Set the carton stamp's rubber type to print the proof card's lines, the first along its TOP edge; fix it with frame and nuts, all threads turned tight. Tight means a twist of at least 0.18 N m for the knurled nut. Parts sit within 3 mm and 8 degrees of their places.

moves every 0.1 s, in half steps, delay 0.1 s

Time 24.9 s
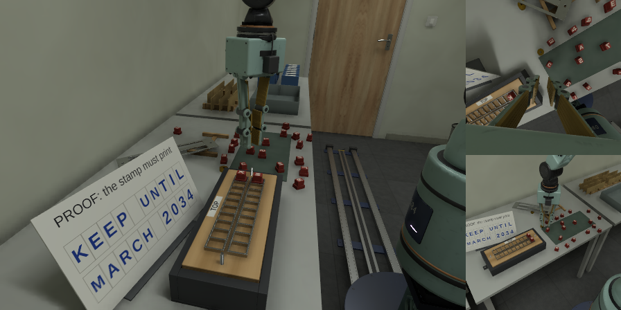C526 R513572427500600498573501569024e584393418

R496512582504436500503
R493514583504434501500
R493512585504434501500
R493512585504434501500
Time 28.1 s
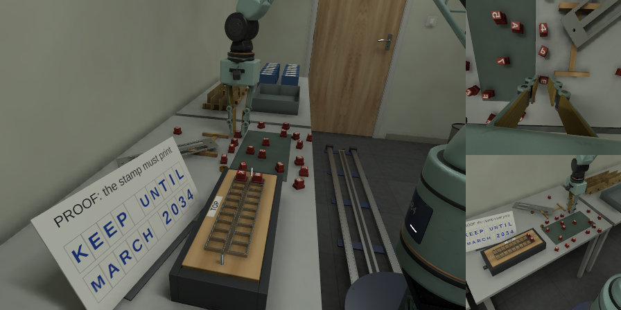C526 R508594501500600500405500532026e568414465

hold
hold
hold
R500484500
R498468493500506500490
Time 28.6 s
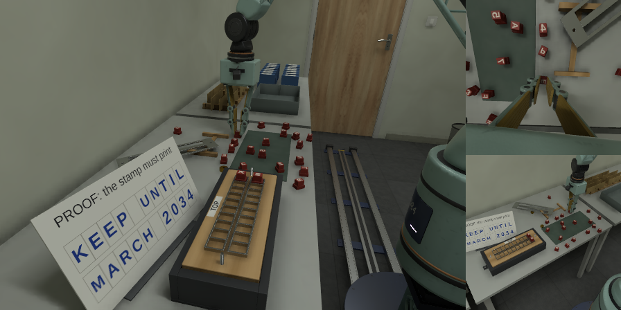C526 R508594501500600500405500532018e567414465

R500460461500530500500
R499466426500554500500
R498472411501564498500
R496478411499566497500
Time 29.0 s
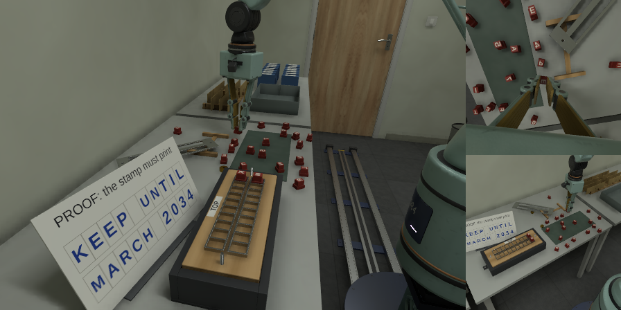C526 R508586491499600501418499557018e571409458

R498484411496566499500
R498484411496566500500
R497484413496568500500
R497484413496566499500
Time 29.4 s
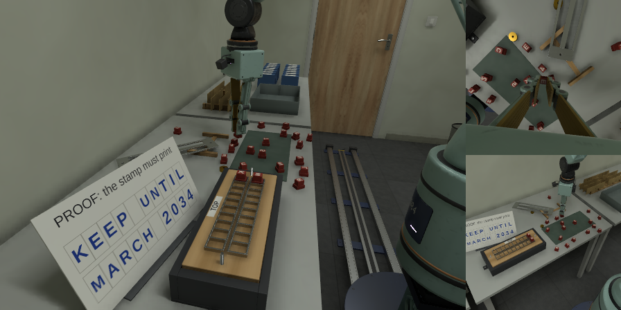C526 R507582471500600502456498590018e573403445

R497484413496566499500
R497484413496566500500
R497484415496564500500
R498482416496564500500
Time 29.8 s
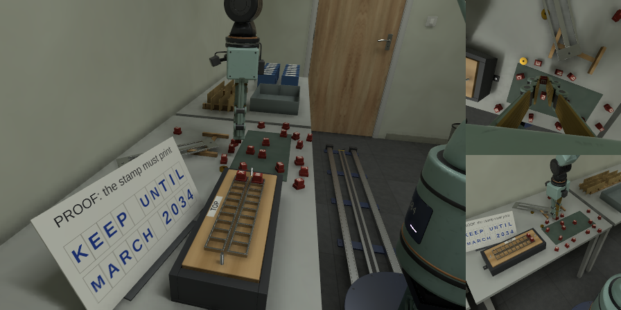C526 R507578453500600502505498600018e575400434

R497486415496564500500
R497486415496564500500
R497484415496564499500
R497482415496564499500
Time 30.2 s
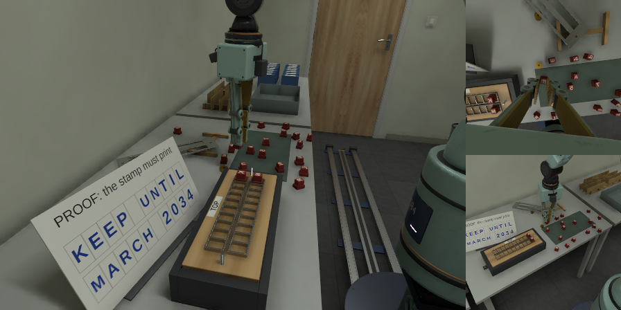C526 R506575434500600502552499585018e577397423

R497484415496564500500
R497486415496564500500
R497484413496564500500
R497484415496564500500
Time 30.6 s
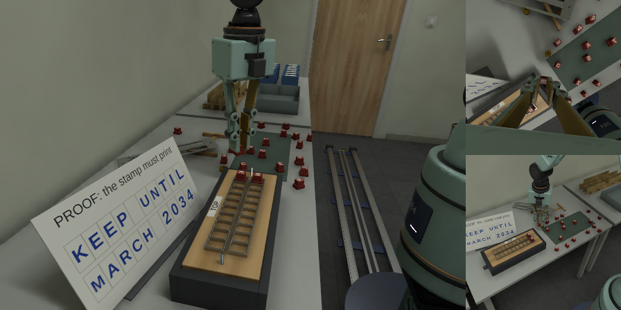C526 R506571416500600502586499551018e579395413

R497484415496564500500
R497484415496566500500
R497486415496564499500
R496504428496554500500
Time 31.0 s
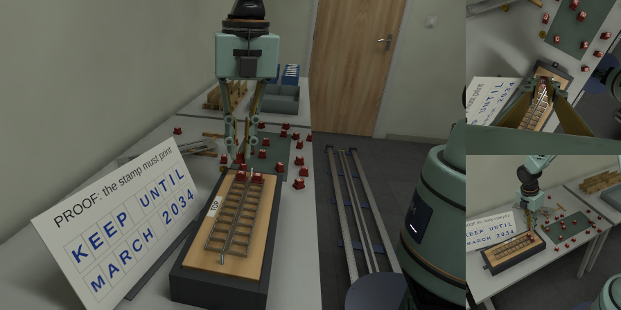C526 R505568397500600502600500504018e582394404

R498524445496540500500
R499532470496524500500
R498530489
R498520499
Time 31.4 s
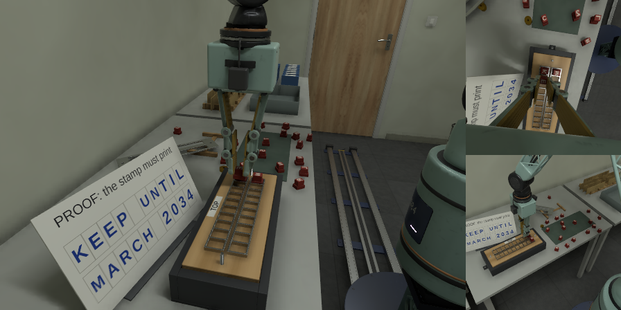C526 R505572387500600501598500478018e579395398

R499512502
hold
hold
R500500500
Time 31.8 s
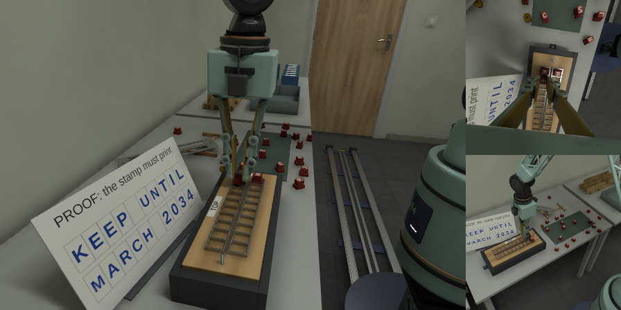C526 R505574387500600500598500478018e577397398

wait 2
R500502500
R500504500
R500506500
R500506500
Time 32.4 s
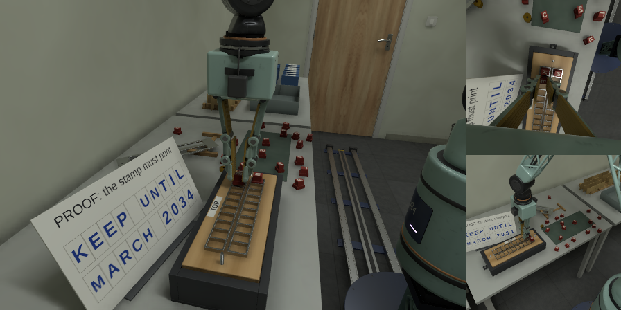C526 R505575387500600500598500478018e577397398

R500508500
R500510500
R500508500
R500504500
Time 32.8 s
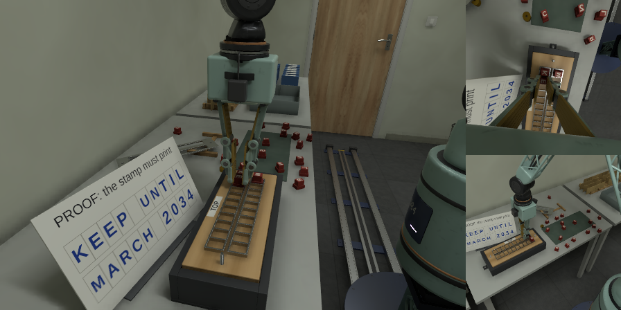C526 R505577387500600500598500478018e575398398

R500502500
hold
hold
R500500500500500500510
R500500500500500500506
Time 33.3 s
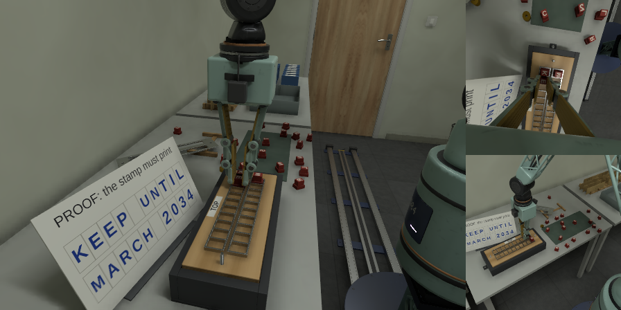C526 R505577387500600500598500478018e575398398

hold
hold
hold
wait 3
R500486500
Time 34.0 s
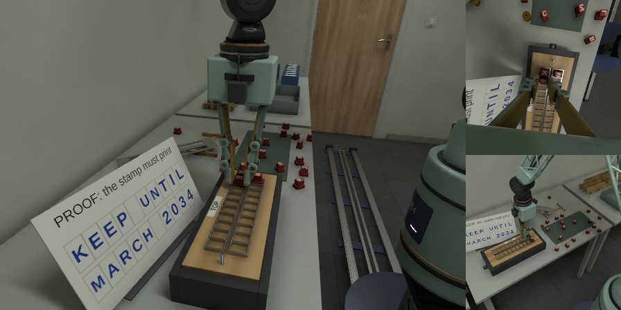C526 R505577387500600500598500478024e575398398

R500472504
R505460526
R507460554500502500500
R513482589498504499500
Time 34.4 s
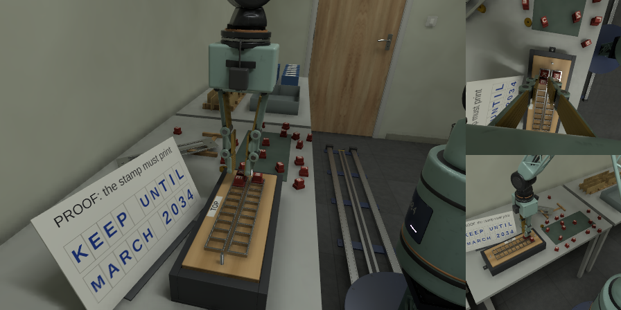C526 R506571391499600500598501478024e579395399

R517510612
R519526623501504498500
R518524625503506499503
R520522626504504500503
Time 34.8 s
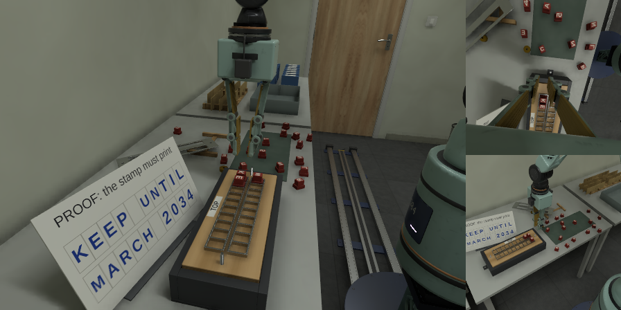C526 R509572415500600498597500475024e581394412

R520522626504504500503
R518522625
R519524623507504498500
R518522614507504498500
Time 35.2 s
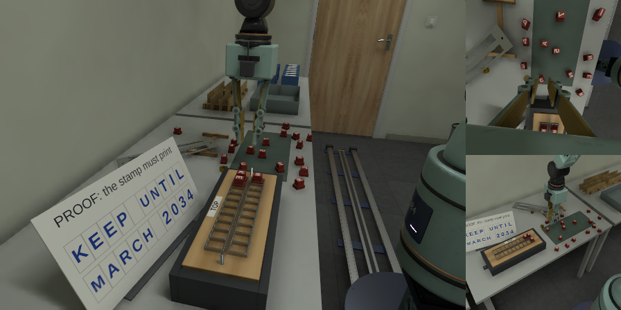C526 R513577442499600497596500473027e580396427

R516522603506504500500
R512524584506504500500
R509524559
R505526530
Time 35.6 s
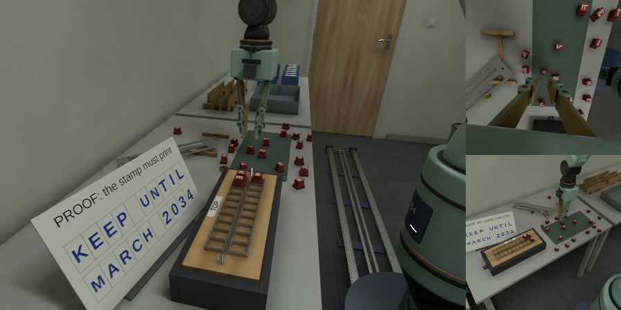C526 R516582462499600498595500470027e578399440

R502524511
R499516502
R500508500503500499500
hold
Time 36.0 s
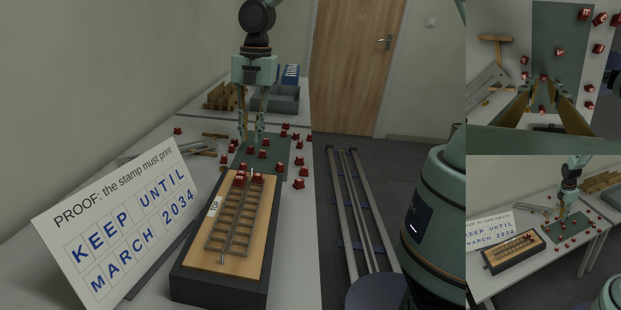C526 R516586465500600499595500470027e575401443

R500502500
hold
hold
R503516499500500500497
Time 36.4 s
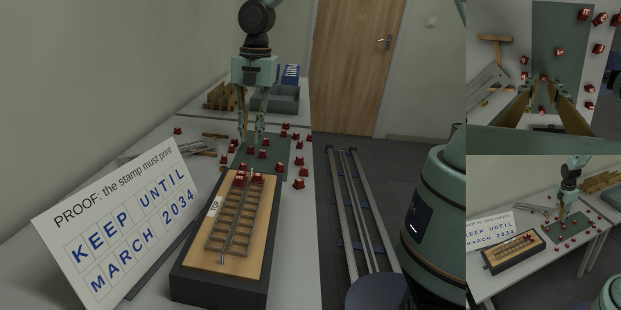C526 R516586465500600500595500470027e575401442

R503530497
R501534496
R501524498
R500514500
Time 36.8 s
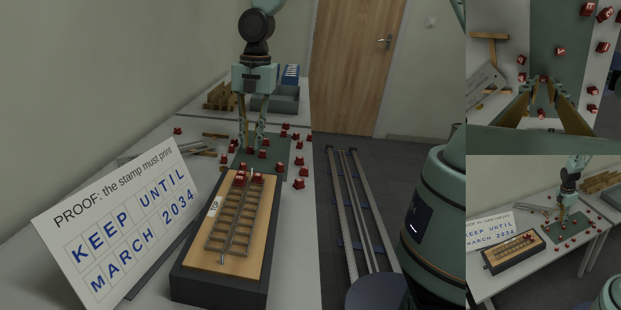C526 R517592464500600500595500470024e571404444

hold
hold
R500500500500500500488
hold
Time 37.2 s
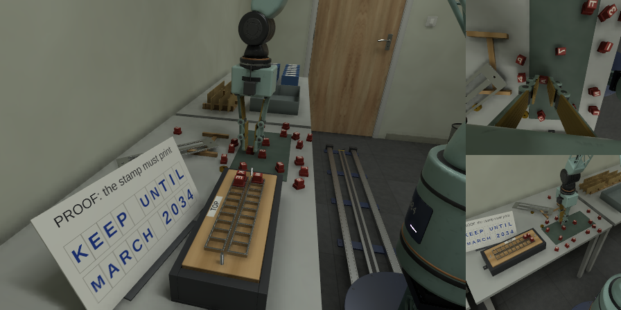C526 R517593464500600500595500470024e570405444

hold
hold
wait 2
R500484500500500500490
R500468494
